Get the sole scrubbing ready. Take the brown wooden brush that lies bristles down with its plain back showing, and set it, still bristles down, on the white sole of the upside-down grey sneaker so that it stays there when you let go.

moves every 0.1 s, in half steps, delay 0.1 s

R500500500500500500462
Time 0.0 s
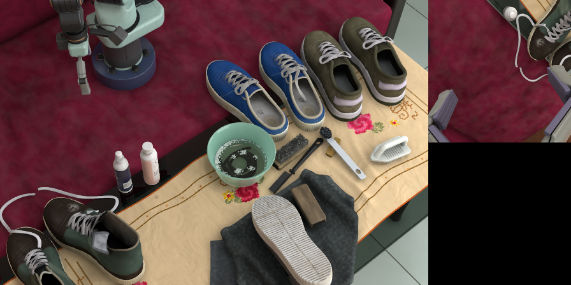C556 R439756467503600498509497400092e440708535

R513502497497504497500
R534504495491510494500
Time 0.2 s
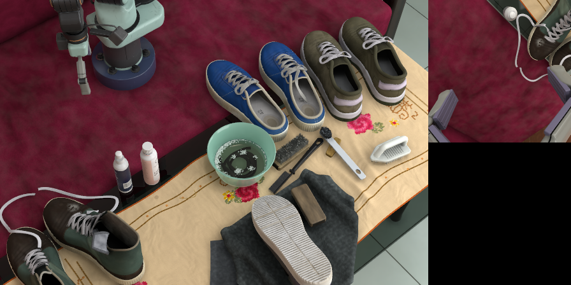C556 R439756467503600498509497400092e440708535

R572510490482520488500
R612518484471530481500
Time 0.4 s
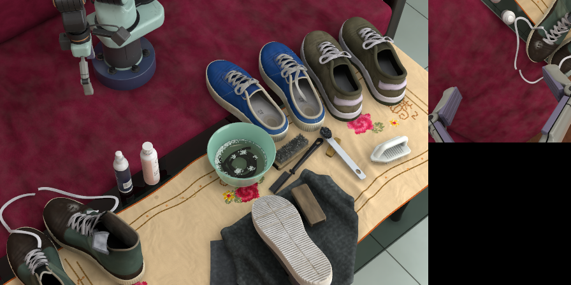C556 R442756466504600495506495400078e440707536

R644528481464538476500
R660536481463542471500
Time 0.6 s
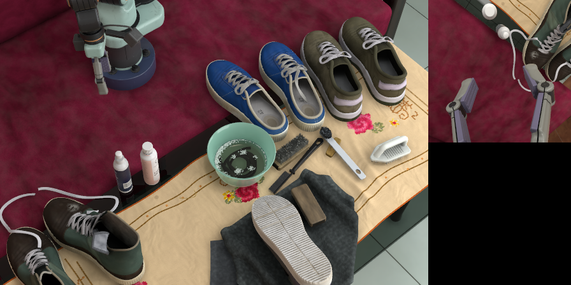C556 R450758465508599487497487401054e440707538

R666544482464542467500
R666550482469542466500
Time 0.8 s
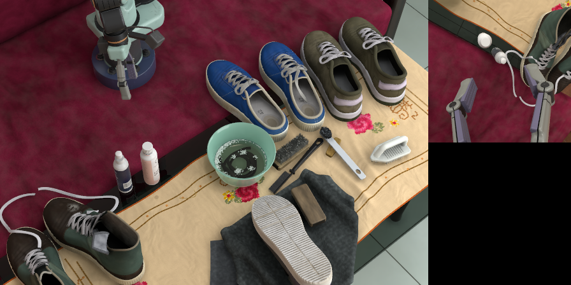C556 R463761463513596476485478404054e442707541

R664556484473542465500
R661560485477540466500
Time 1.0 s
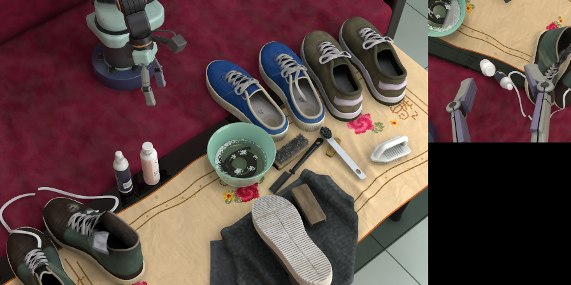C556 R476765461519592466472472408054e443706542

R659566485483540467500
R657570486487540468500
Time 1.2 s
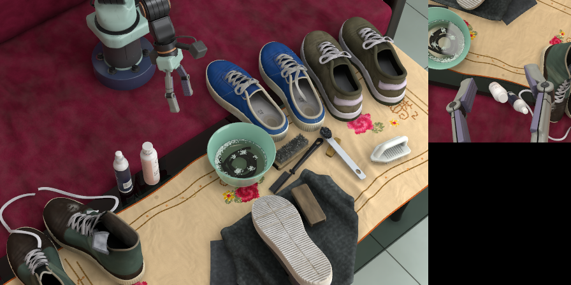C556 R488769460523588458459470414054e445707539

R655576486492538470500
R653580485498538473500
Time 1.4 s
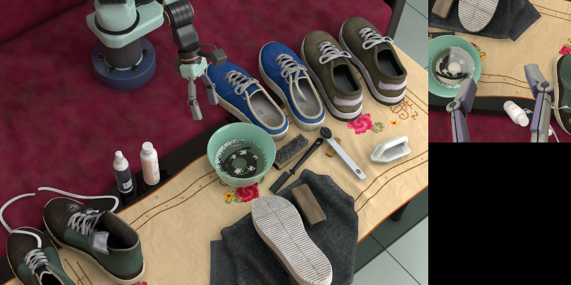C556 R501775459525585453448471420054e447708534

R651586485504538474500
R650590482509538477500
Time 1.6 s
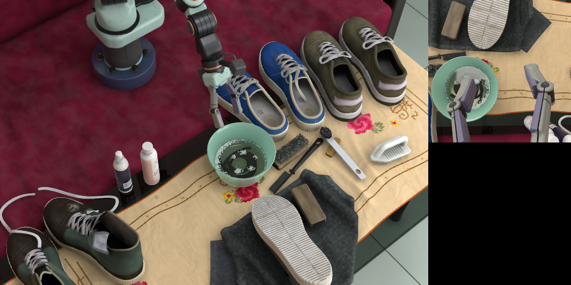C556 R512781458527582450438475426054e452711526

R646598482511536478500
R642604481511536478500
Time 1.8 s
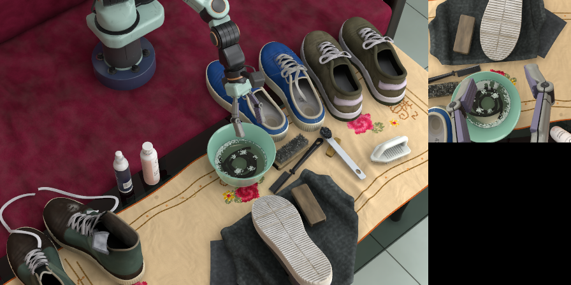C556 R524788456527582449429481432054e459717517

R634612479511536478500
R628618476511538478500e610636439
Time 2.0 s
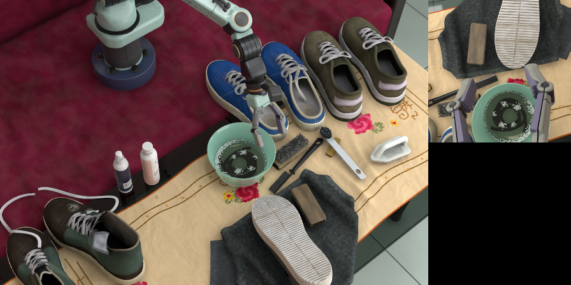C556 R535795455527582450422488438054e468724511

R612620474511536478500e597650444
R592618472511532480500e580654452
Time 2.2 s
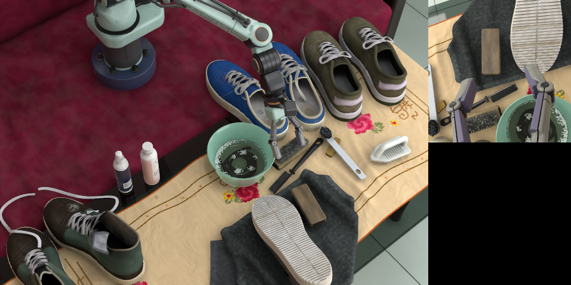C556 R545804453527582449416495446054e477733506

R561604473507524485500e560632470
R538582476
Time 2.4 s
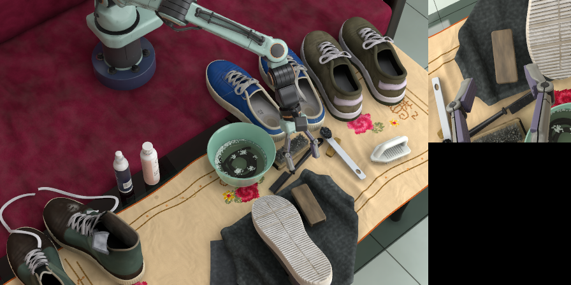C556 R553813451528582449411501454054e483745502

R518554484
R508530492
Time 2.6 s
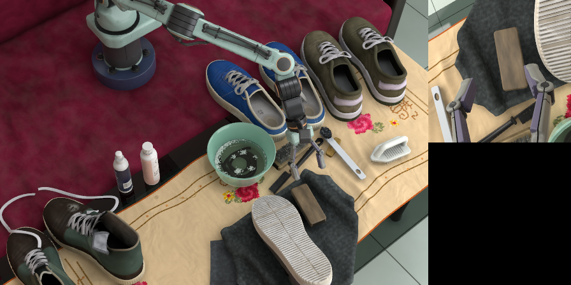C556 R556820449527582449410504457054e487755500

hold
hold
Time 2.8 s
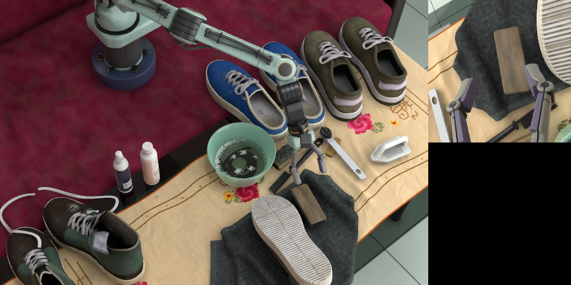C556 R556822448527582449410504457054e489758500

hold
hold
R497512493500502500500
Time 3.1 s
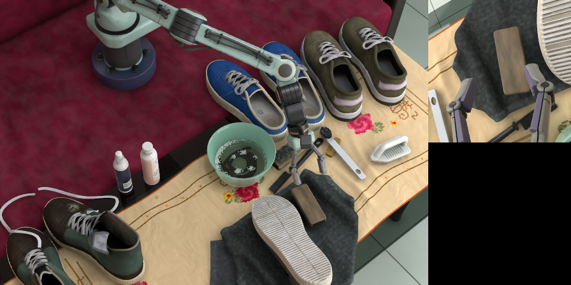C556 R556822448527582449410504457054e489758500

R496524489500504502500
R496546481500506502500e510546494
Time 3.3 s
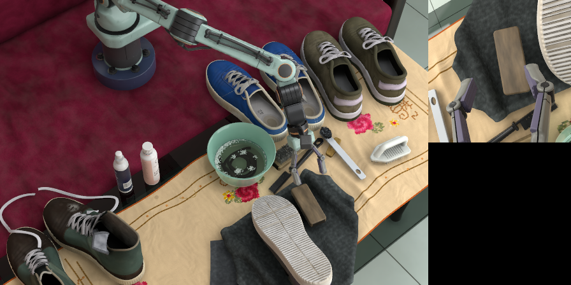C556 R556822448527582449410504458054e489758500

R497562477500506502500
R497574477500506502500
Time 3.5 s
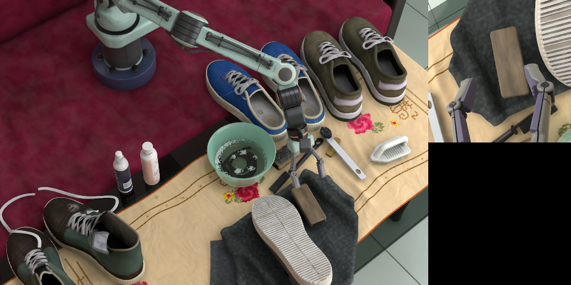C556 R556825447526582449409503459054e490761500

R500578480500506502500
R502576484
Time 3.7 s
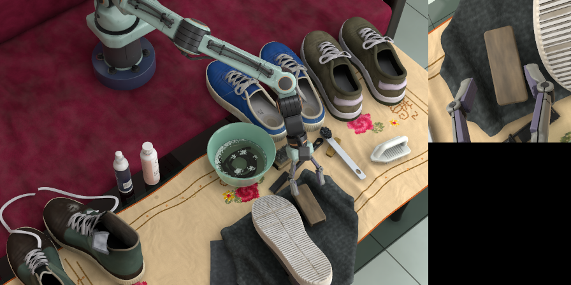C556 R556831445525582448408503460054e491766499

R505568487
R504554491
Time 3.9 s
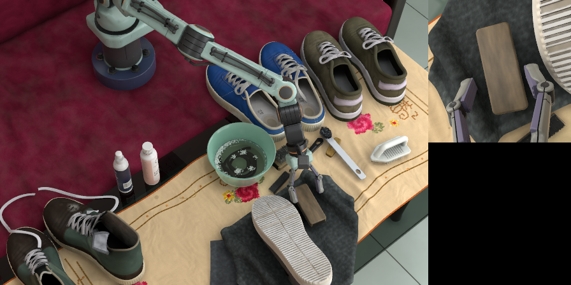C556 R556837443524582448408502462054e493772500

R503538495
R500522498
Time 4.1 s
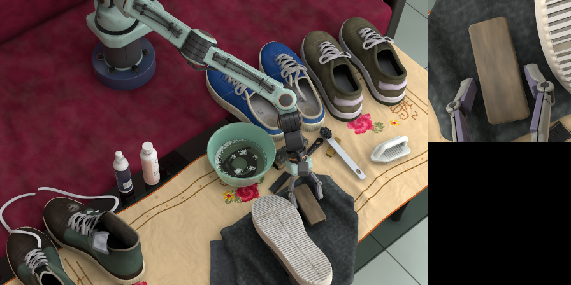C556 R556842442523582448407502462054e494776501

R500510500
hold
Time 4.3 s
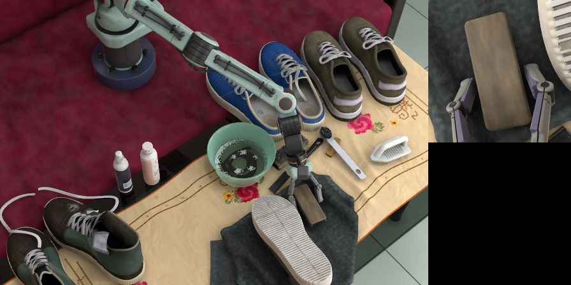C556 R556844442524582448408502462054e495778502

hold
hold
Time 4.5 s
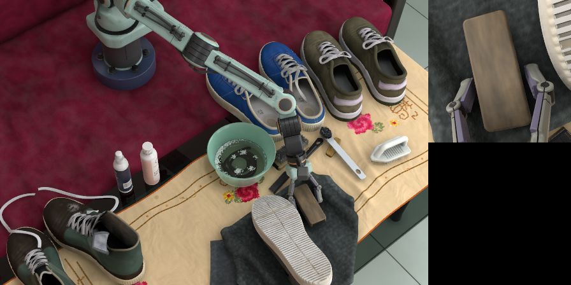C556 R556844442524582448408502462054e495779502

R500492500
R500486500500500500460
R500486500500500500460
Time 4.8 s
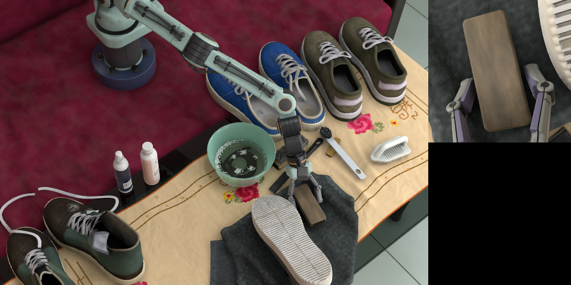C556 R556844442524582448408502462054e495779502

R500492500500500500460
R500496500500500500460
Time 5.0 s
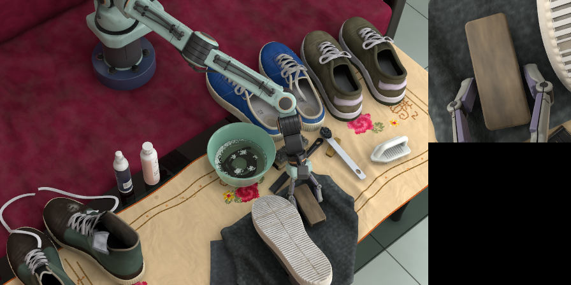C556 R556843442524582448408502462047e495778501

R500498500500500500490
R500498500500500500490
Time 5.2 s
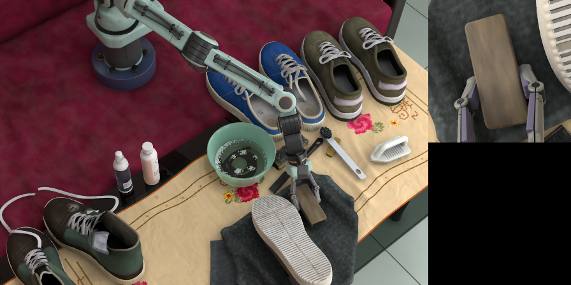C556 R556843442523582448408502462041e495777501

R500496500500500500490
R500484500
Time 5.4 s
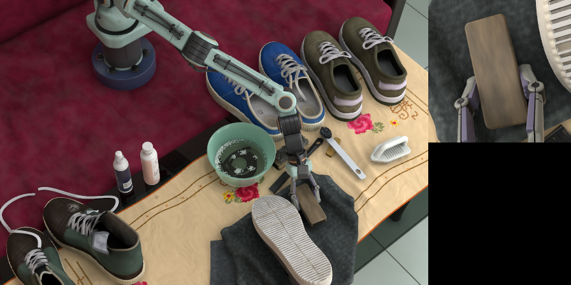C556 R556843442523582448407502462041e495777501

R500464500
R500432498495500497500
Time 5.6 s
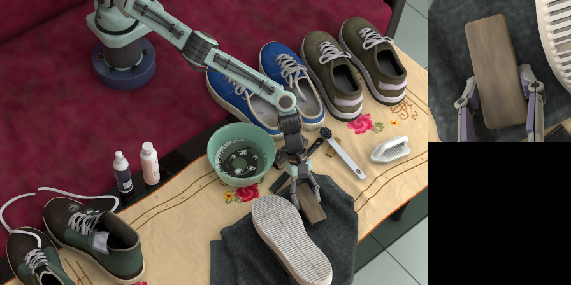C556 R556841442523582448408502462041e495777501

R499404496489500493500
R494382490483498492500
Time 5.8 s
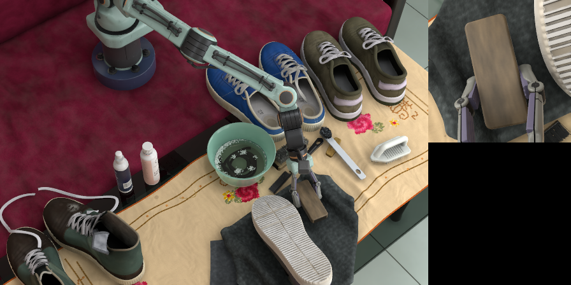C556 R556836442524581447408503462041e494774501

R486378482479498491500
R469390464477496491500e440432468
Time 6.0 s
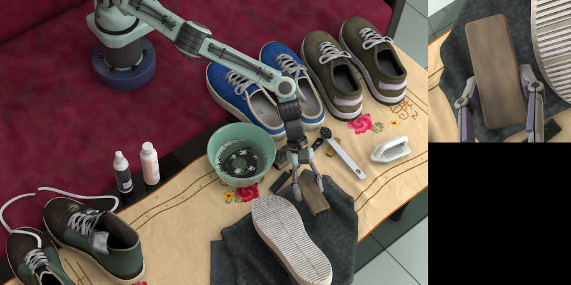C556 R556827441526578443408503462041e491767499

R453412444477496491500e427454459
R437446424477496491500e421476451
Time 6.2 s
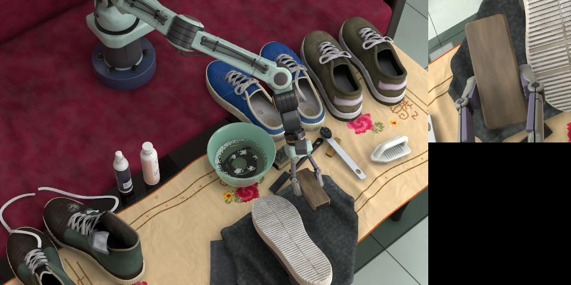C556 R554818439529574439408503461041e487760497

R430478412479496493500
R433512415485498495500
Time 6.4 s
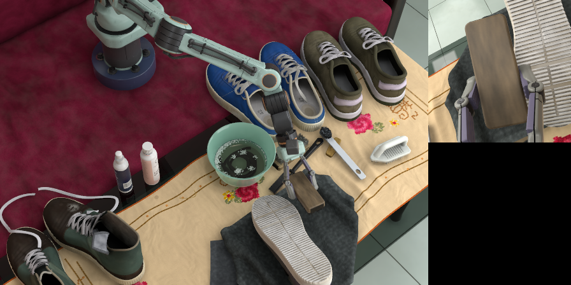C556 R549814433531569435409502459041e481758494

R443532426490498498500
R461540446
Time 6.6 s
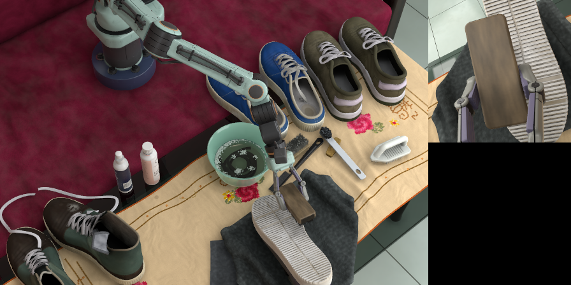C556 R543815426532566432409502459041e475758490

R477536464
R490524481
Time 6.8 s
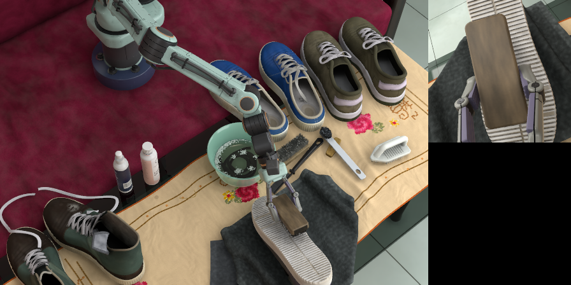C556 R540818421533565431409501458041e473760488

hold
hold
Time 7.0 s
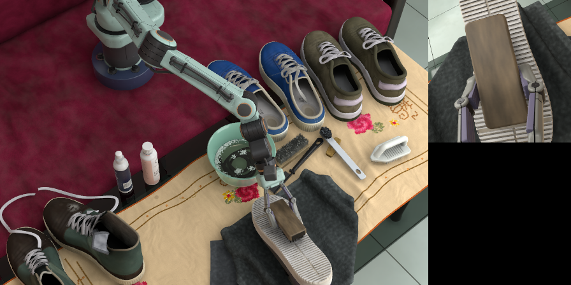C556 R539820420533565431409502458041e473762488

hold
hold
R502502500
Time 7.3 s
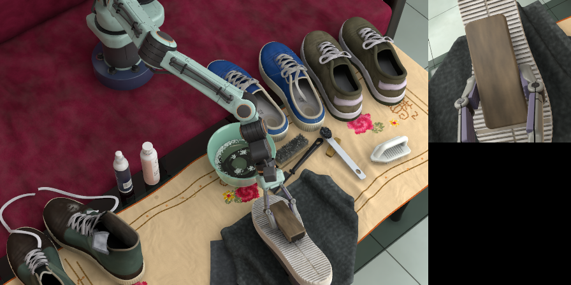C556 R539820420533565431409501458041e473762487

R502506498
R503510497
R501512496
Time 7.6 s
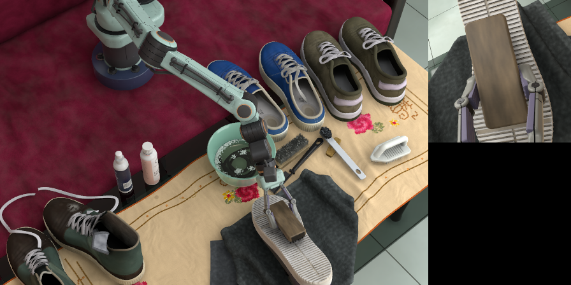C556 R540821420533565431409501458041e473763488

R501510496
R500510498
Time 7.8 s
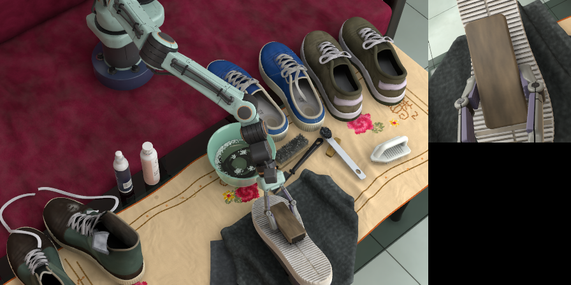C556 R540822419532565431409501458041e473764487

R500508498
R500508498
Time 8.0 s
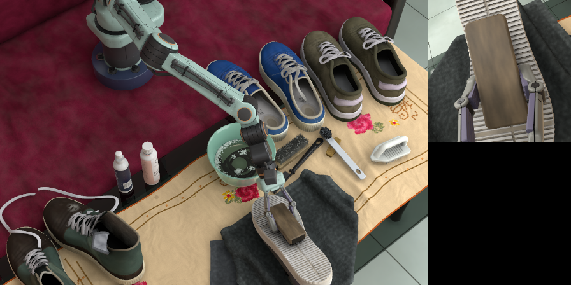C556 R540822419533565431409501458041e473764487

R500510498
R500500500
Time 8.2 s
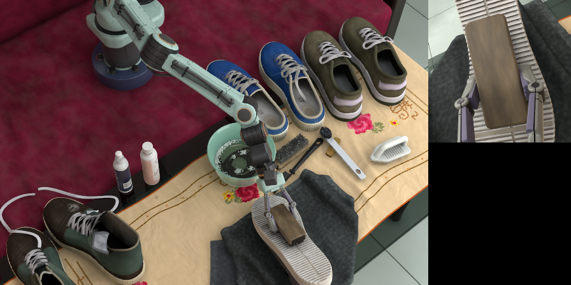C556 R540823419532565431409501458041e474764487

hold
hold
hold
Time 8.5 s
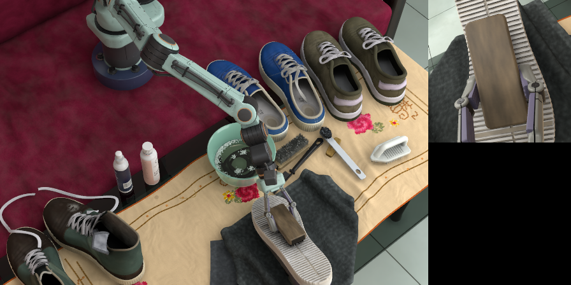C556 R540823419533565431409501458041e474764487

hold
hold
R500500500502500500523
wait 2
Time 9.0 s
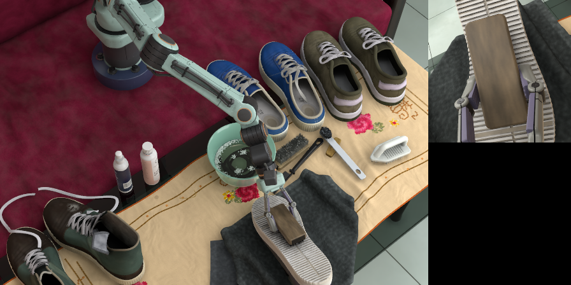C556 R540823419533565431409501458041e473764487

hold
hold
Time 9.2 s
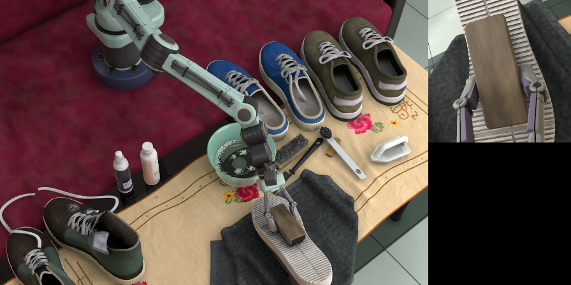C556 R540823419532565432409501458049e474764487

hold
R499494504500500500528
